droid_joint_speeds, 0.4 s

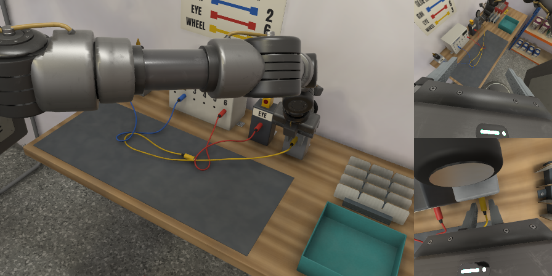R joints 88 56 -120 63 -39 5 -68, 623 -597 932, 38 -5 -92, -13 -99 0, 26. L joints 124 27 -62 143 -64 7 -28, 332 3 1368, 30 -69 -66, -95 -30 -12, 110. Torso joints 839. Base. Camera -283 -674 1618, 73 27 -63, 39 -92 6

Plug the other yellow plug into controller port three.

[0.07, 0.06, 0.01, 0.12, -0.07, -0.07, 0.03, 0.73, 0.00, 0.00, 0.00, 0.00, 0.00, 0.00, 0.00, 0.00, 0.000, 0.000, 0.000, 0.000]
